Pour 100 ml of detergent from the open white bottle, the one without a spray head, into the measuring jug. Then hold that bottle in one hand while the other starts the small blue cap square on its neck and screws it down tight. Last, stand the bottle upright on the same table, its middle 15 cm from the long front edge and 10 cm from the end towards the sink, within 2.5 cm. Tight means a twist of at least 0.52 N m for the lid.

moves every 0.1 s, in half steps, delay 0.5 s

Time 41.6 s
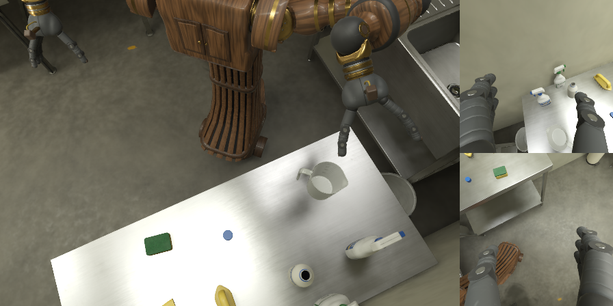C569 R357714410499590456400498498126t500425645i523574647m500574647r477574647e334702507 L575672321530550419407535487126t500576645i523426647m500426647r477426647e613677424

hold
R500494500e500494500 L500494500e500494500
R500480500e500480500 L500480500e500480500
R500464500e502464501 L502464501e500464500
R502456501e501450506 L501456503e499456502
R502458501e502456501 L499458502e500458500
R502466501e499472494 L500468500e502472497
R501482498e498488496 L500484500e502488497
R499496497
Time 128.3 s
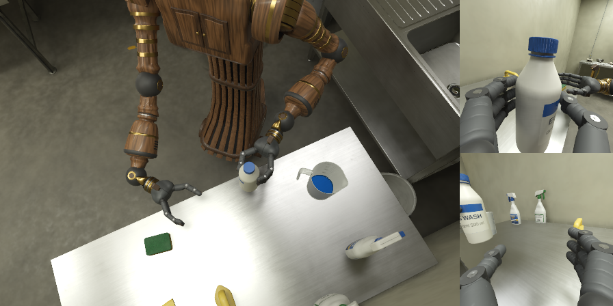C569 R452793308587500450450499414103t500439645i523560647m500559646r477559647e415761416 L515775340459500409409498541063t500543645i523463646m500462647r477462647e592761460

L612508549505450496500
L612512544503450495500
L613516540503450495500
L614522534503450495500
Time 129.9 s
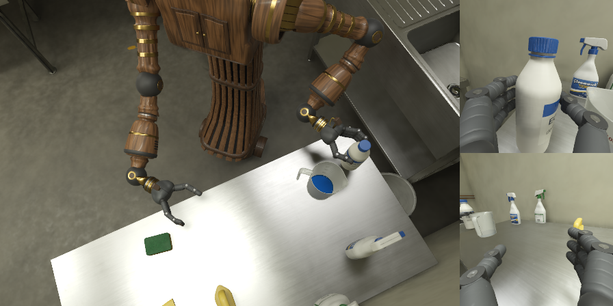C569 R452793308586500450450499414103t500439645i523560647m500559646r477559647e415762416 L606789355576500435435500424063t500543645i523463646m500462647r477462647e608743450

hold
hold
hold
hold
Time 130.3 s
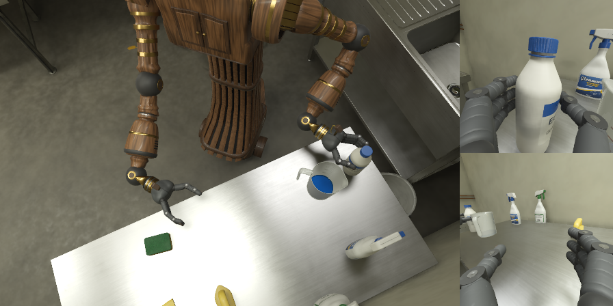C569 R452793308586500450450499414103t500439645i523560647m500559646r477559647e415762416 L607795355576500436436500424063t500543645i523463646m500462647r477462647e601752454

hold
hold
R501502498
hold
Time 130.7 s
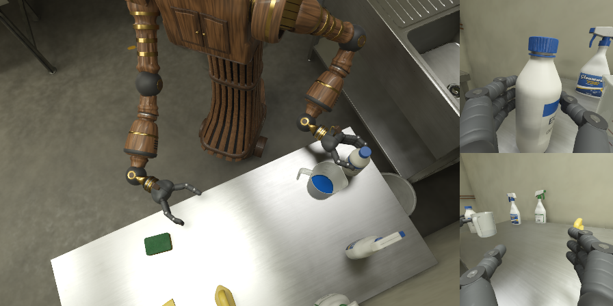C569 R452793308586500450450499414103t500439645i523560647m500559646r477559647e415762416 L606796355576499436436500424063t500543645i523463646m500462647r477462647e601753455

hold
hold
Lt500483498i500509499m500510499r500510499
Lt500497500i500502500m500502500r500502500
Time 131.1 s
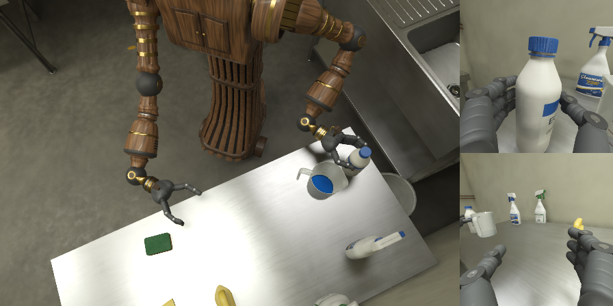C569 R452793308586500450450499414103t500439645i523560647m500559646r477559647e415761416 L606796355576499436436500424063t500543645i523463646m500462647r477462647e601753455

Lt500501500i500499500m500499500r500499500
Lt500502500i500498500m500498500r500498500
Lt500503500i500497500m500497500r500497500
Lt500506500i500493500m500493500r500493500
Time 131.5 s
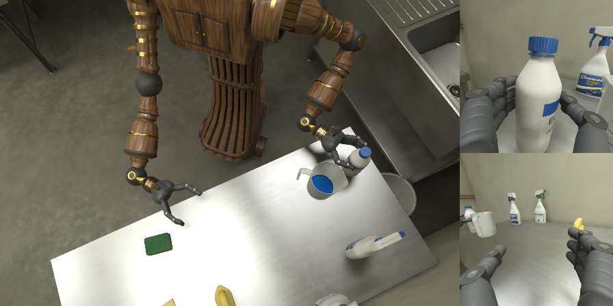C569 R452793308586500450450499414103t500439645i523560647m500559646r477559647e415761416 L606796355576499436436500424063t500543645i523463646m500462647r477462647e601753455

L500500500t500508500i500490500m500491500r500491500
Lt500504500i500492500m500493500r500493500
Li500496500r500497500
Lm500499500
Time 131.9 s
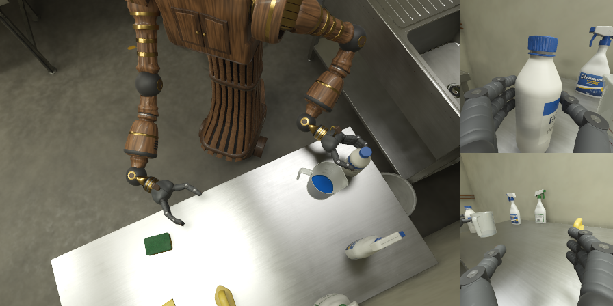C569 R452793308586500450450499414103t500439645i523560647m500559646r477559647e415761416 L606797355576500436436500424069t500546645i523459646m500459647r477459647e601753455

L495498504t500505500i500495500m500495500r500495500
L482498517
L469496530
L460492536
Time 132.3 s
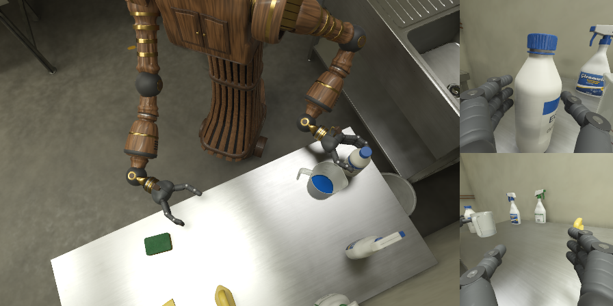C569 R452793308586500450450499414103t500439645i523560647m500559646r477559647e415761416 L606797354576500435435500424082t500551645i523451647m500451647r477451647e601753455

L452486541
L447472544
L446460546
L446456546
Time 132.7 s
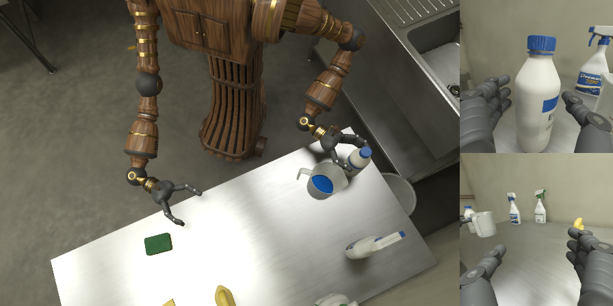C569 R452793308586500450450499414103t500439645i523560647m500559646r477559647e415761416 L604797357576500436436500424089t500554645i523447647m500447647r477447647e598754459

L451456542
L464464534
L477478521
L490490508
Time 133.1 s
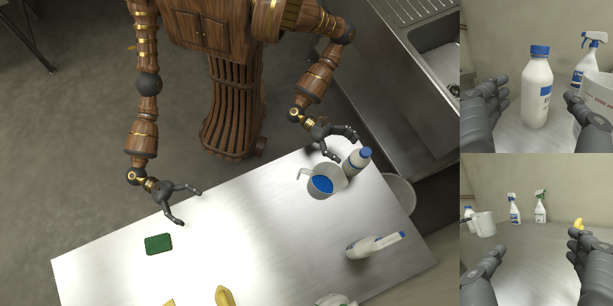C569 R452793308586500450450499414103t500439645i523560647m500559646r477559647e415761416 L593792366576500436436500424091t500556645i523446647m500447647r477447647e592757470

hold
hold
hold
hold
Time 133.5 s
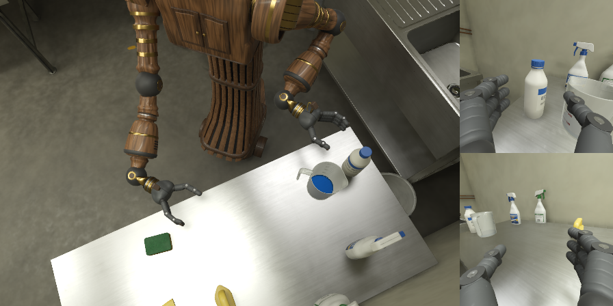C569 R452793308586500450450499414103t500439645i523560647m500559646r477559647e415761416 L583784374577500436436500423091t500556645i523446647m500447647r477447647e584758480

hold
L497500501
hold
L500500500
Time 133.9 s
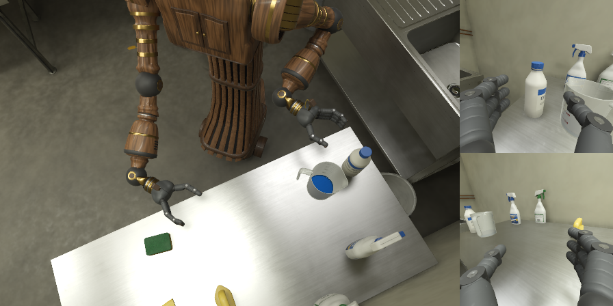C569 R452793308586500450450499414103t500439645i523560647m500559646r477559647e415761416 L583783375576500435435500424091t500556645i523446647m500447647r477447647e584758481

hold
hold
hold
L500500500
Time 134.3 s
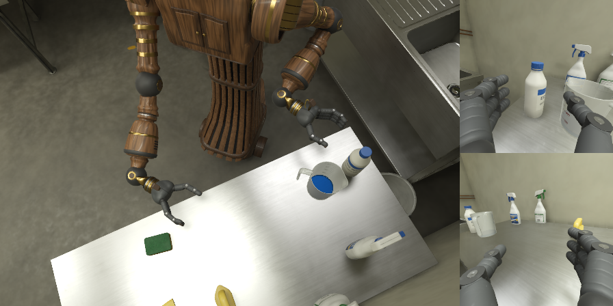C569 R452793308586500450450499414103t500439645i523560647m500559646r477559647e415761416 L582783375576500435435500424091t500556645i523446647m500447647r477447647e583758481

hold
hold
hold
hold
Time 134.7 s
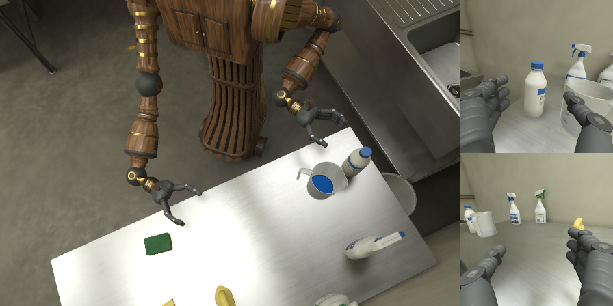C569 R452793308586500450450499414103t500439645i523560647m500559646r477559647e415761416 L582783375576500435435500424091t500556645i523446647m500447647r477447647e583758481

hold
hold
hold
hold
